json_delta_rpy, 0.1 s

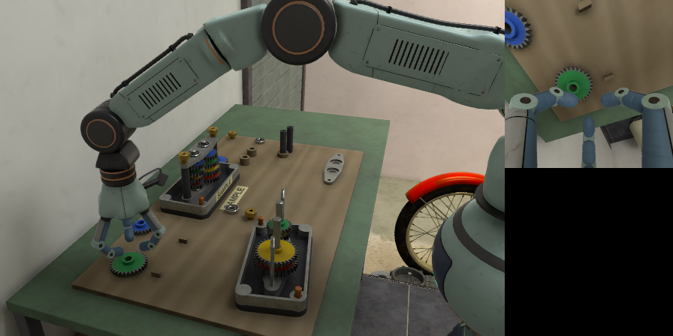R 635 141 834, -1 0 -100, -61 79 1, 35, tips 0 -25 132, 22 13 132, -22 13 133. Base. Camera 187 712 1353, 30 -84 -45, -94 -33 -1

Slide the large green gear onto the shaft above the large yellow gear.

{"arm": {"position": {"x": 6.2, "y": -2.9, "z": -2.8}, "rotation": {"roll": 0.1, "pitch": -0.1, "yaw": -0.2}}}
